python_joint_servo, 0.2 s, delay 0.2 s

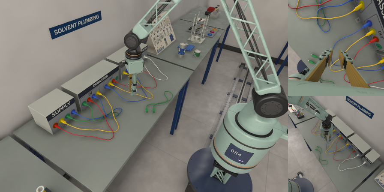R joints 77 33 109 0 37 -37, 191 -702 909, 0 -2 -100, -63 -77 1, 30. Torso joints 41. Camera 959 -192 1651, -67 -37 -65, -52 85 5
arm.servo_j([1.343, 0.572, 1.908, -0.007, 0.645, -0.652])
arm.gripper.move(0.030)
torso.move(0.041)

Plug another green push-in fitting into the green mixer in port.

arm.servo_j([1.312, 0.509, 2.062, 0.000, 0.571, -1.175])
